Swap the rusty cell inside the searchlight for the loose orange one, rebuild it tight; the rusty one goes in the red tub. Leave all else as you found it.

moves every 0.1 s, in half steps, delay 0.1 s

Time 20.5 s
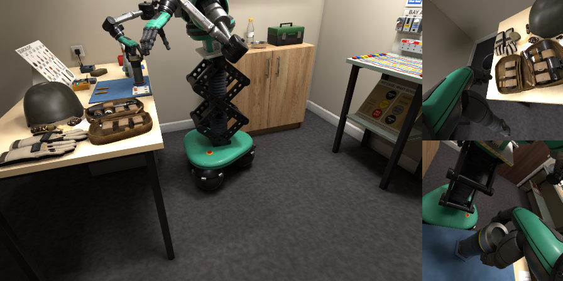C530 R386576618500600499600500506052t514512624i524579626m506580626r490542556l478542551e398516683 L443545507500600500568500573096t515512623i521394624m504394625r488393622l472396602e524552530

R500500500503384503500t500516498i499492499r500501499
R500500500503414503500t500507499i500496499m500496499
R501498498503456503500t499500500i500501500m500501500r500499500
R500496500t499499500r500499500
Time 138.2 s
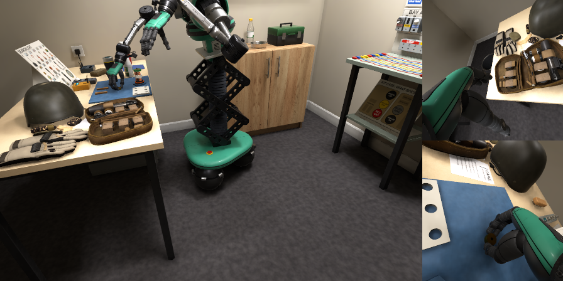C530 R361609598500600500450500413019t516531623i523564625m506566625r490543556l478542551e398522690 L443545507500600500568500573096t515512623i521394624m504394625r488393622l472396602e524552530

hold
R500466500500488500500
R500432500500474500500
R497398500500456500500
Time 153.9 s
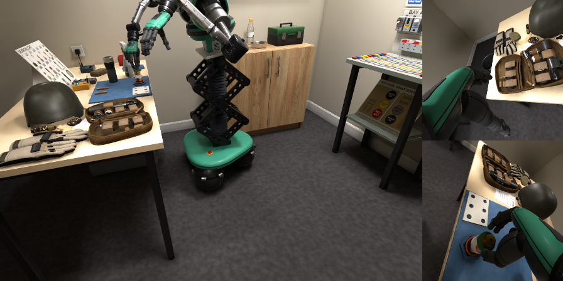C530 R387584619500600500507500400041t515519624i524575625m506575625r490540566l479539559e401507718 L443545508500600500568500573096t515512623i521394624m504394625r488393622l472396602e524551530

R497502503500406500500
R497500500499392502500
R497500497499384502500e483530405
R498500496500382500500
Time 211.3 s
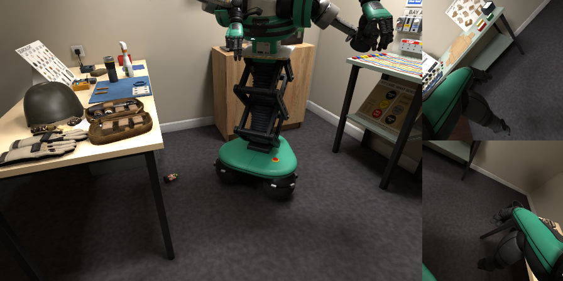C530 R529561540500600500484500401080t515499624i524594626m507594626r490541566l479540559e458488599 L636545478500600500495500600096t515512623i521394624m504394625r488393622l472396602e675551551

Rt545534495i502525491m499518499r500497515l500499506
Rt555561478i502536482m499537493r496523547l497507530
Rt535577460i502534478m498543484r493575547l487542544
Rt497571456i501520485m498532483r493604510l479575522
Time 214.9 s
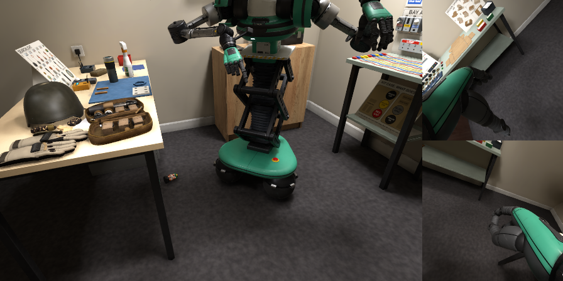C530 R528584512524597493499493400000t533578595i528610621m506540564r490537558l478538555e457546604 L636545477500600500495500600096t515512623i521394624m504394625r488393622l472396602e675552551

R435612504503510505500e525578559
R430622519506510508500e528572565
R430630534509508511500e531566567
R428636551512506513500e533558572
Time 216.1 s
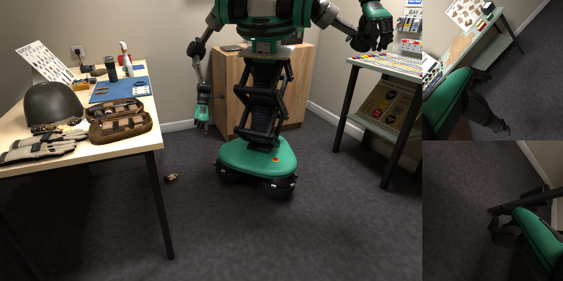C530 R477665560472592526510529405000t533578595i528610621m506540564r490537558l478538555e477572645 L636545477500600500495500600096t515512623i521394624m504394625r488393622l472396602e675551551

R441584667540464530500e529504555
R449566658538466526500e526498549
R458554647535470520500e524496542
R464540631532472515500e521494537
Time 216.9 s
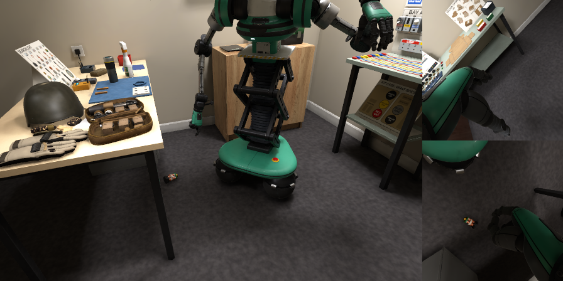C530 R459686615436564542530572437000t533578595i528610621m506540564r490537558l478538555e485571660 L636545478500600500495500600096t515512623i521394624m504394625r488393622l472396602e675552551

R495504530
hold
hold
R500500500
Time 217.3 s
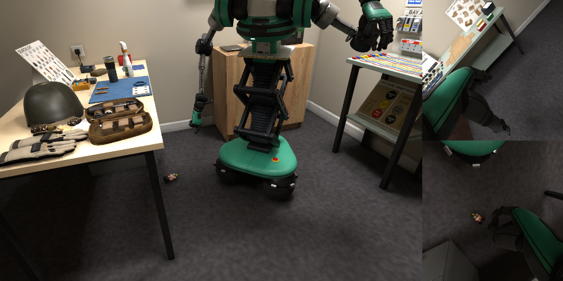C530 R458687621433561543531575442000t533578595i528610621m506540564r490537558l478538555e486571662 L636545477500600500495500600096t515512623i521394624m504394625r488393622l472396602e675551551

hold
R500500500
hold
hold
R500500497
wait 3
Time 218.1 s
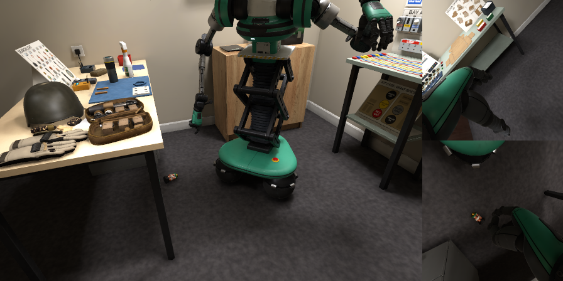C530 R458687620433561543531575441000t533578595i528610621m506540564r490537558l478538555e486571661 L636545478500600500495500600096t515512623i521394624m504394625r488393622l472396602e675551551

L500500500
R500506503e500506500 L500506500e495512496
R500518503e498516499 L500518500e488530492
R502530504501500498500e498530499 L498532499e484548488
R502540501e496538499 L500542497501500498500e483558485
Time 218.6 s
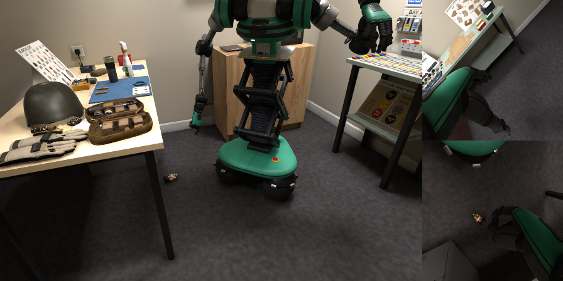C530 R458691621434561543532575442000t533578595i528610621m506540564r490537558l478538555e486574661 L636548478500600500495500600096t515512623i521394624m504394625r488393622l472396602e673557550

R502550501e495546496 L500550497e482566487
R502558501e498552490 L498558499e480572493
R502552501502500501500e498548493 L498552499e483566493
R502546501e497544497 L500546500e487560491
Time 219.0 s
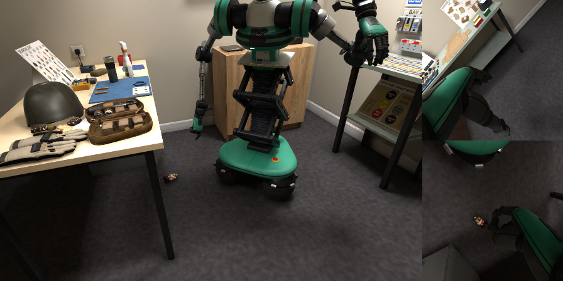C530 R458702622434561543532575442000t533578595i528610621m506540564r490537558l478538555e485584660 L635560477501600501495499600096t515512623i521394624m504394625r488393622l472396602e670570549

R500542500e494542500 L502542501e488556487
R500544500e493542499 L500546500e488560487
R500546500e493544499 L500548500e488560487
R499546502e493544499 L500548500e488560484
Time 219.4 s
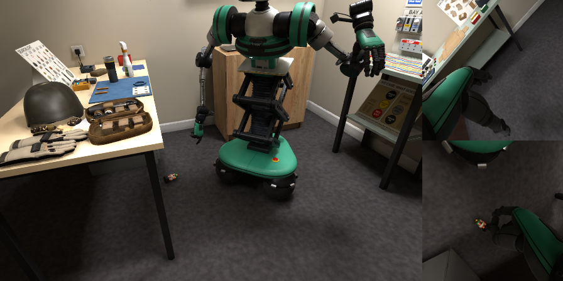C530 R459711622434561543532576443000t533578595i528610621m506540564r490537558l478538555e484593659 L635569477501600501495500600096t515512623i521394624m504394625r488393622l472396602e667583547

R499546502501500498500e493546499 L500548500501500498500e488560484
R499546502e491544498 L500546500e491556486
R500544500e491542498 L500544500e495550488
R500544500e492542501 L500542500e499548492
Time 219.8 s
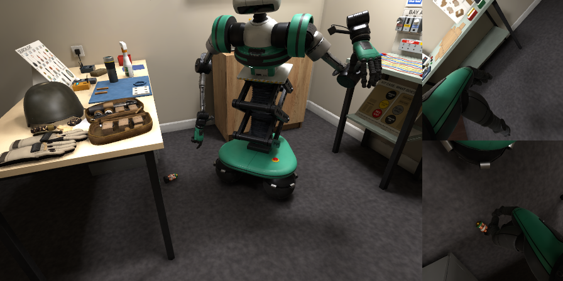C530 R458720622434561544532576443000t533578595i528610621m506540564r490537558l478538555e482602659 L635578477501600501495499600096t515512623i521394624m504394625r488393622l472396602e665594544

R500542500e492542501 L500542500e502546491
R500544500e493544499 L500546500e504546495
R500546500e491544498 L500546500e503546497
R501544498e491544498 L500544500e503544497
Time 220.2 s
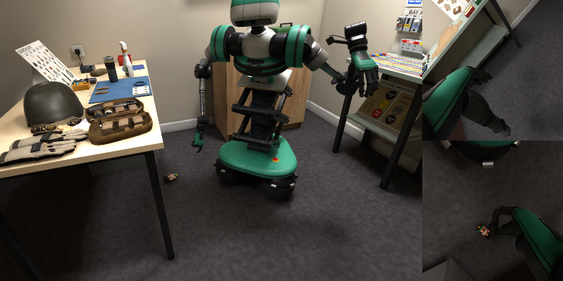C530 R459729622434561544532576443000t533578595i528610621m506540564r490537558l478538555e481611659 L635588477501600501495499600096t515512623i521394624m504394625r488393622l472396602e666604543

R498542496e491542498 L500540500e504542495
R497540497499498502500e492540501 L500538503e504542495
R498538496e490538502 L500536503e502542491
R498530496499500502500e486532504 L500528503499500502500e502540486
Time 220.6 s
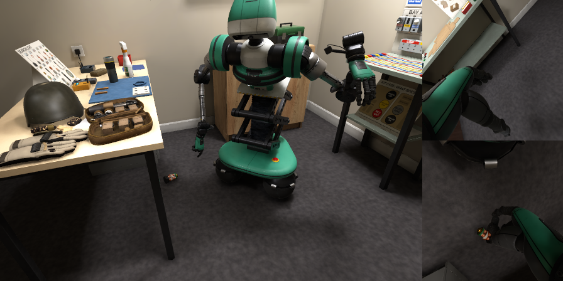C530 R458738621434561543532575443000t533578595i528610621m506540564r490537558l478538555e479619659 L635595477501600501495499600096t515512623i521394624m504394625r488393622l472396602e666612542

R497518495e489522504 L502516501e501528487
R497506497499500502500 Le501514493
R497500497 L502498501
R502502501
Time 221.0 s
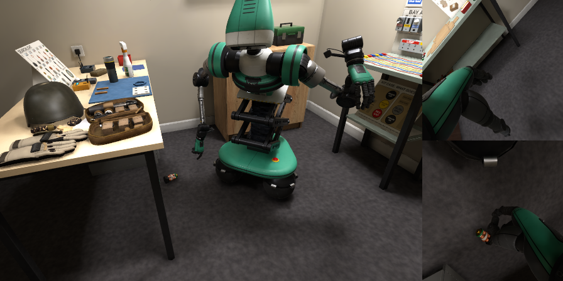C530 R457739620433561543531575442000t533578595i528610621m506540564r490537558l478538555e477622659 L636597477500600500495500600096t515512623i521394624m504394625r488393622l472396602e666616540

hold
hold
hold
R503532508501500498500
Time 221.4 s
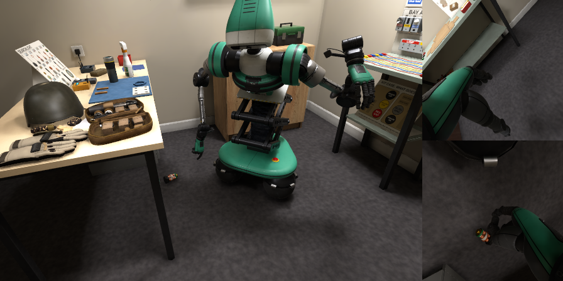C530 R458740620433561543531575442000t533578595i528610621m506540564r490537558l478538555e478622659 L636597477501600500495500600096t515512623i521394624m504394625r488393622l472396602e666616540

R505566512
R508584515503500497500
R508582512501500496500
R507582514501500496500
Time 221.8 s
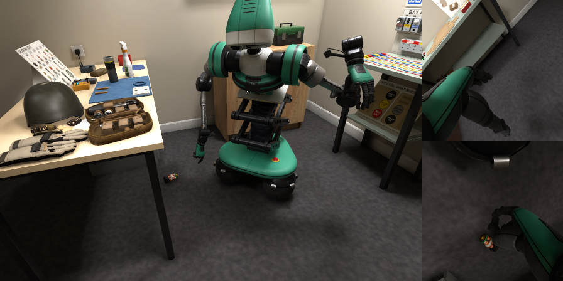C530 R459754623434561544532576443000t533578595i528610621m506540564r490537558l478538555e483631653 L636597477501600500495500600096t515512623i521394624m504394625r488393622l472396602e666616540

R507578514501500496500
R505550510
hold
hold
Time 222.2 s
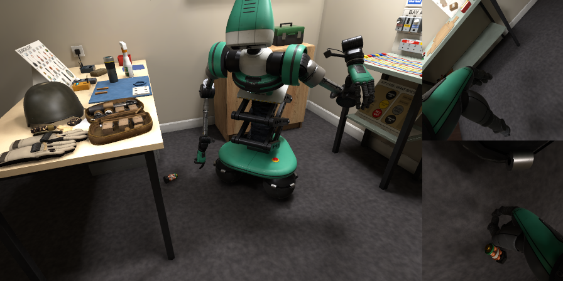C530 R460765625435562544534576444000t533578595i528610621m506540564r490537558l478538555e487638646 L636597477501600500495500600096t515512623i521394624m504394625r488393622l472396602e666616540

hold
hold
B502498500
B507491500
R500502500 B515480500
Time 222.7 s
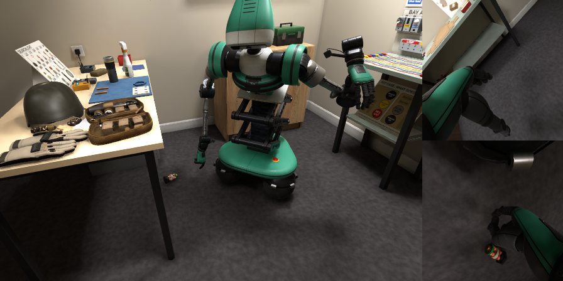C530 R459764624435562544534575444000t533578595i528610621m506540564r490537558l478538555e486638646 L635597477500600500495500600096t515512623i521394624m504394625r488393622l472396602e665616540

R500504500 L494498500 B523468500
B530459500
B535453500
B538448500
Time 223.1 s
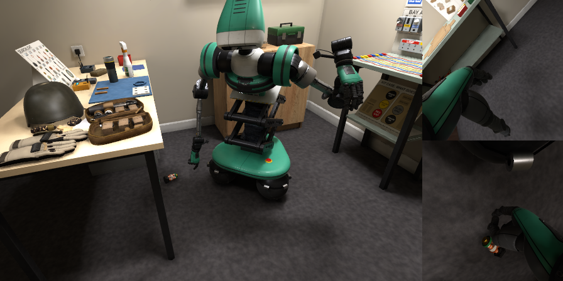C530 R443765622435562544534575444000t533578595i528610621m506540564r490537558l478538555e467638643 L619597475500600500495500600096t515512623i521394624m504394625r488393622l472396602e646616538

B540446500
B540446500
B538448500
B534453500
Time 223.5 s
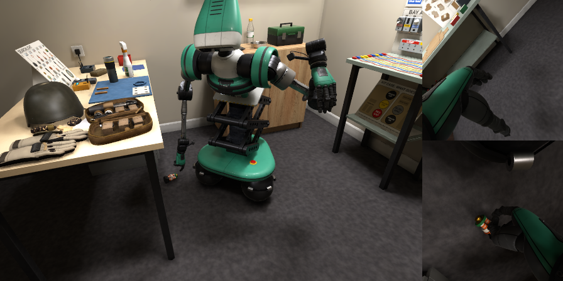C530 R416765619435562544534575444000t533578595i528610621m506540564r490537558l478538555e441638640 L592597472501600500495500600096t515512623i521394624m504394625r488393622l472396602e620616535

B529461500
B522470500
B514481500
B506491500
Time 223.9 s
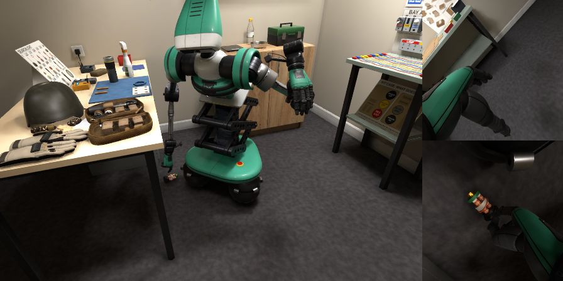C530 R398765617435562544534575444000t533578595i528610621m506540564r490537558l478538555e425638638 L574597470501600500495500600096t515512623i521394624m504394625r488393622l472396602e604616533

hold
hold
hold
hold
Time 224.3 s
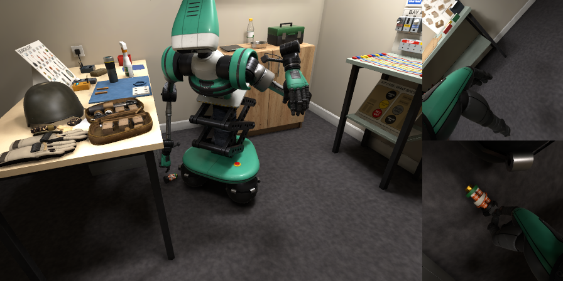C530 R397765617435562544534575444000t533578595i528610621m506540564r490537558l478538555e424638638 L573597470501600500495500600096t515512623i521394624m504394625r488393622l472396602e603616533

hold
hold
R494512492499500502500
R488524484
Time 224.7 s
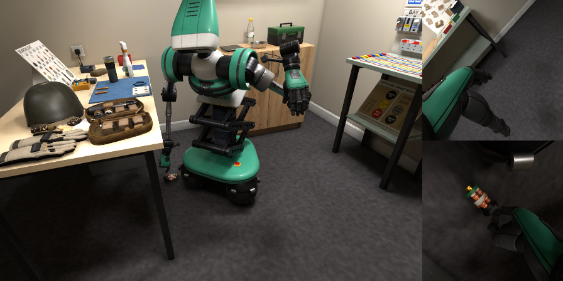C530 R397765617435562544534575444000t533578595i528610621m506540564r490537558l478538555e425639637 L573597470501600500495500600096t515512623i521394624m504394625r488393622l472396602e603616533

R490528484
R495524493
R501520498
R500514500
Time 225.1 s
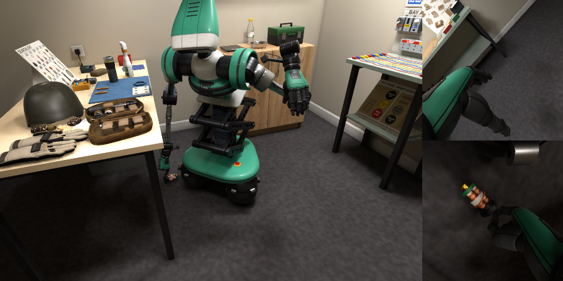C530 R395770615435562544533575443000t533578595i528610621m506540564r490537558l478538555e426643631 L573597470501600500495500600096t515512623i521394624m504394625r488393622l472396602e603616533

R502510501498500499500
R502506501
R500504500
hold
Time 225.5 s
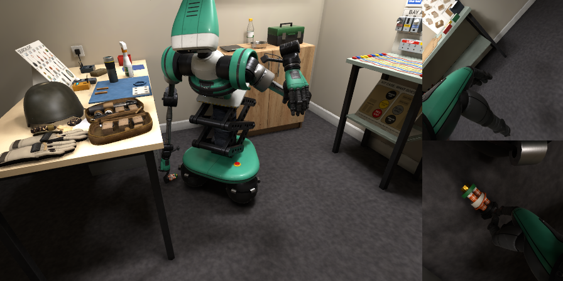C530 R395772615435562543534575443000t533578595i528610621m506540564r490537558l478538555e427644630 L573597470501600500495500600096t515512623i521394624m504394625r488393622l472396602e603616533

hold
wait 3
R499500502
hold
hold
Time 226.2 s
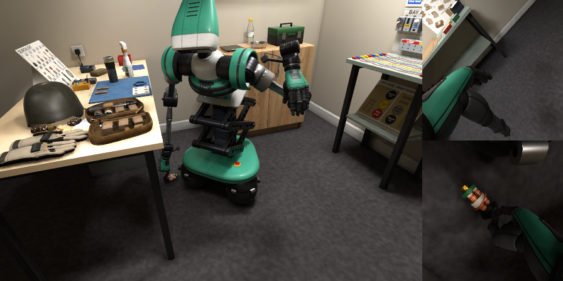C530 R395773615435563543534575443000t533578595i528610621m506540564r490537558l478538555e427644629 L573597470501600500495500600096t515512623i521394624m504394625r488393622l472396602e603616533

hold
R500502500
R500504500
R500506500
R500506500
R502506501i501502499
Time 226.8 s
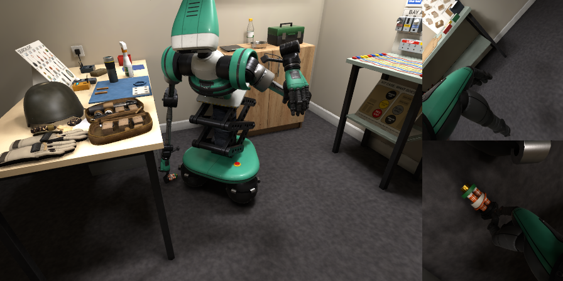C530 R395773615435563543534575443000t533578595i528607622m506540564r490537558l478538555e427644628 L573597470501600500495500600096t515512623i521394624m504394625r488393622l472396602e603616533

R502506501i501504499
hold
Ri502505498
hold
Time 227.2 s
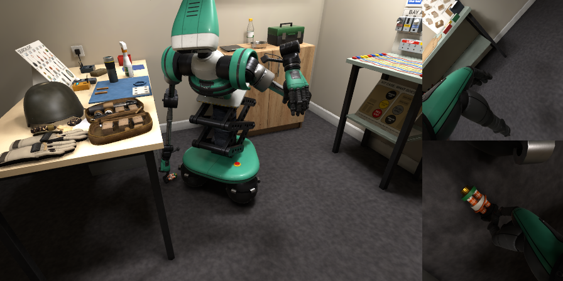C530 R395774615435563543534575443000t533578595i528606623m506540564r490537558l478538555e427645627 L573597470501600500495500600096t515512623i521394624m504394625r488393622l472396602e603616533

Ri502507497
hold
R498502499i502507497
R497502500i502508497
R494502500
R492500501500500503500
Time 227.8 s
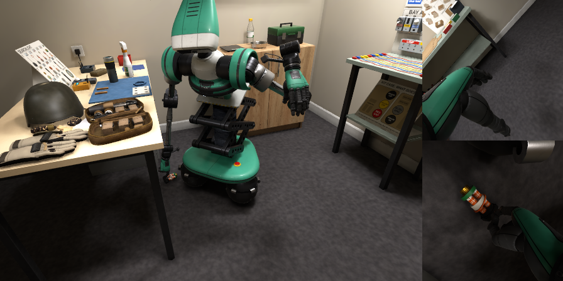C530 R395774615435563543534575443000t533578595i529606622m506540564r490537558l478538555e427645627 L573597470501600500495500600096t515512623i521394624m504394625r488393622l472396602e603616533

R490500499i501508497
R490502496i500509497
R488502495
R487502494i498509497
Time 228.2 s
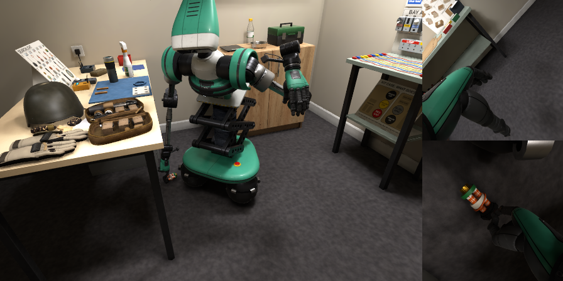C530 R394774615435563543534574443000t533578595i531608622m506540564r490537558l478538555e426644627 L573597470500600500495500600096t515512623i521394624m504394625r488393622l472396602e603616533

R487502494500500506500i498510496
R485504492
R487504494i497510496
R488504495500502506500i496511496
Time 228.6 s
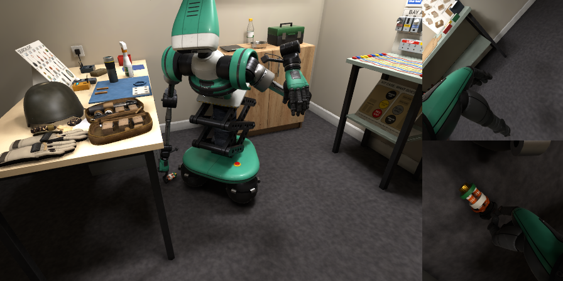C530 R392774614435563542535574442000t533578595i531607622m506540564r490537558l478538555e426644627 L573597470500600500495500600096t515512623i521394624m504394625r488393622l472396602e603616533

hold
Ri498512495
Ri500511495
Ri501511495
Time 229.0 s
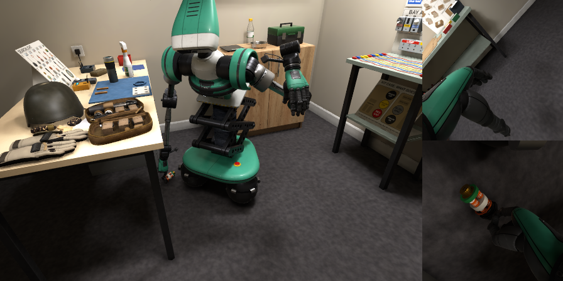C530 R391774614435563543533574442000t533578595i525609622m506540564r490537558l478538555e426645627 L573597470500600500495500600096t515512623i521394624m504394625r488393622l472396602e603616533

Ri501511495
R498504499i502512494
R495504496500500503500
R492504493i506511495
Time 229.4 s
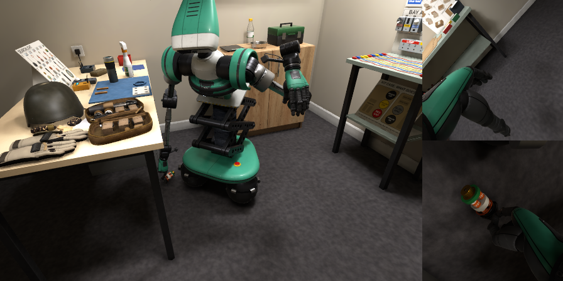C530 R391774613434562543533575442000t533578595i524610621m506540564r490537558l478538555e426645626 L573597470500600500495500600096t515512623i521394624m504394625r488393622l472396602e603616533

R492504491500500503500i506511495
R492506491500500503500i505511495
R494506492i505510495
R492508493500500503500i506510495
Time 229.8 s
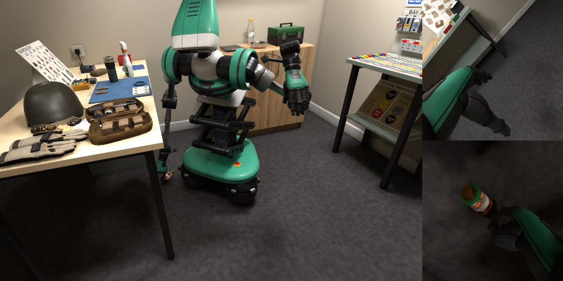C530 R389774612433562542532574441000t533578595i526610621m506540564r490537558l478538555e426646624 L573597470501600500495500600096t515512623i521394624m504394625r488393622l472396602e603616533

R494508492
R495508493i506509495
hold
Ri506508496
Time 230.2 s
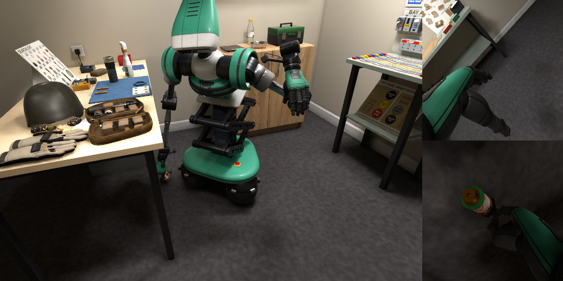C530 R387775610433561542531575441000t533578595i528611620m506540564r490537558l478538555e426646622 L573597470501600500495500600096t515512623i521394624m504394625r488393622l472396602e603616533

hold
hold
R503504500500500500500
R500506497i505507497
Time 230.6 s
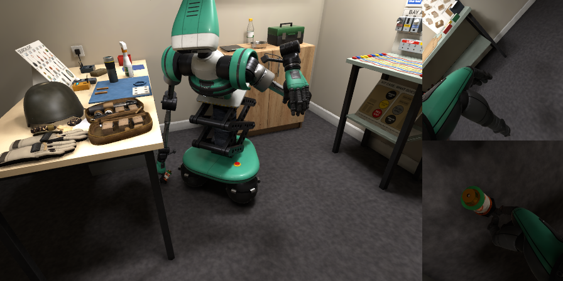C530 R387775610433561542531574441000t533578595i529611621m506540564r490537558l478538555e426646622 L573597470501600500495500600096t515512623i521394624m504394625r488393622l472396602e603616533

R497508495
R495510493
R493510496
R493508496502500501500
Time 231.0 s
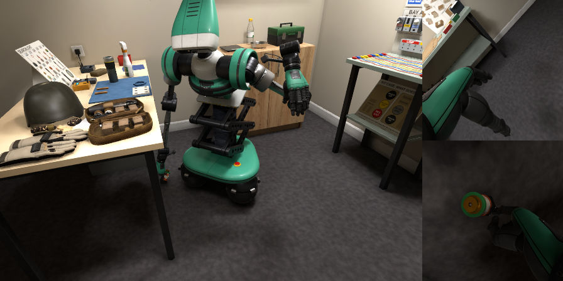C530 R385776609433561542530574440000t533578595i531617619m506540564r490537558l478538555e426648618 L573597470501600500495500600096t515512623i521394624m504394625r488393622l472396602e603616533

R493508496499500502500i502500500
R495506496i501499500
R494506498i500498501
R495506496i499498501
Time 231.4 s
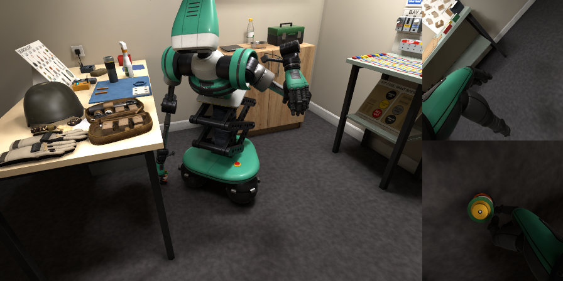C530 R384778608432561541530574440000t533578595i533617618m506540564r490537558l478538555e427649613 L573597470501600500495500600096t515512623i521394624m504394625r488393622l472396602e603616533

Ri497495503
Ri497494502
R500500500i498495502
hold
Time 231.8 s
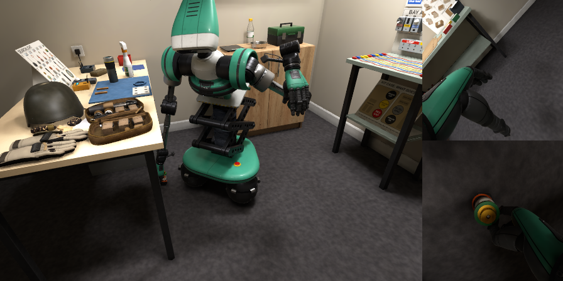C530 R383778608432561541530574440000t533578595i530611621m506540564r490537558l478538555e427649611 L573597470501600500495500600096t515512623i521394624m504394625r488393622l472396602e603616533

hold
R498500499t500500499
R495498496499500502500
R492496493
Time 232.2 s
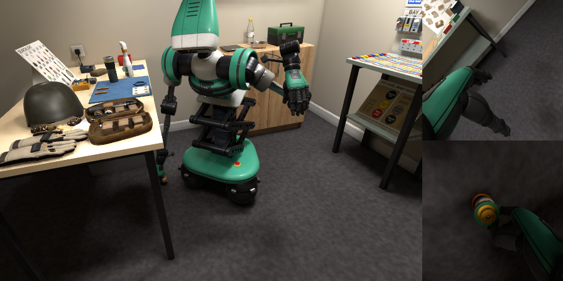C530 R383778607432561541530574440000t533578594i529610622m506540564r490537558l478538555e426649610 L573597470501600500495500600096t515512623i521394624m504394625r488393622l472396602e603616533

R491496495
R490496494500500503500
R488496492
R489494491499500502500
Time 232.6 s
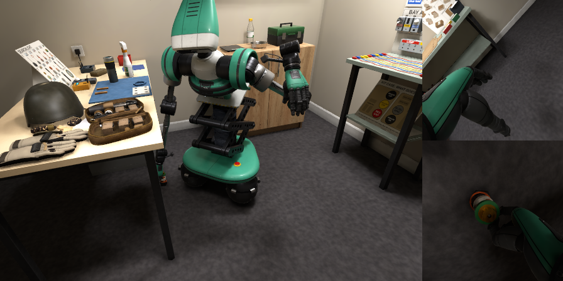C530 R381778606431560541529574439000t533578594i529610622m506540564r490537558l478538555e426649610 L573597470501600500495500600096t515512623i521394624m504394625r488393622l472396602e603616533

R487494491t500500501
R489492491499498502500
R485490490497500503500
R485488490497500503500
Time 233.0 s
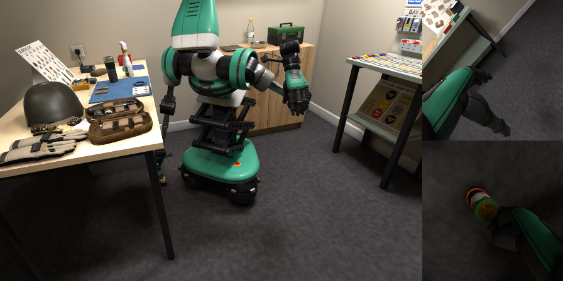C530 R379776604431560540528574439000t533578595i529610622m506540564r490537558l478538555e425649612 L573597470501600500495500600096t515512623i521394624m504394625r488393622l472396602e603616533

R484484488497500503500
R485474490
R488464492499500504500
R492454493
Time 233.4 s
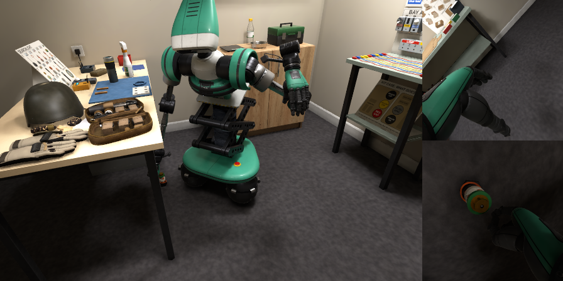C530 R376772602430559540527574438000t533578595i529610622m506540564r490537558l478538555e422646619 L573597470501600500495500600096t515512623i521394624m504394625r488393622l472396602e603616533

R495452496
R498466499499500502500
R500486500
hold
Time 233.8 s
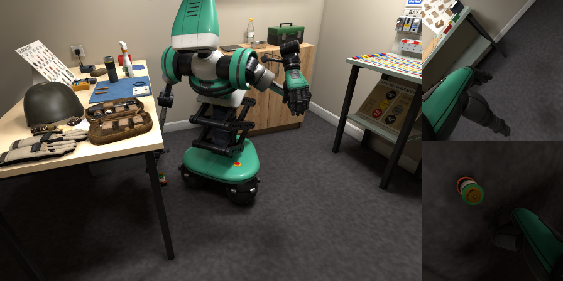C530 R375765601429558539526573437000t533578595i529610622m506540564r490537558l478538555e420642628 L573597470501600500495500600096t515512623i521394624m504394625r488393622l472396602e603616533

hold
R500500500
R500492500
R500478500
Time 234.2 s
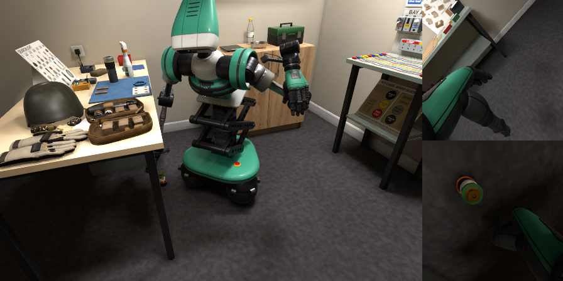C530 R375764601429558539525574437000t533578595i529610622m506540564r490537558l478538555e420642628 L573597470501600500495500600096t515512623i521394624m504394625r488393622l472396602e603616533

R500474500
R502484501
hold
hold
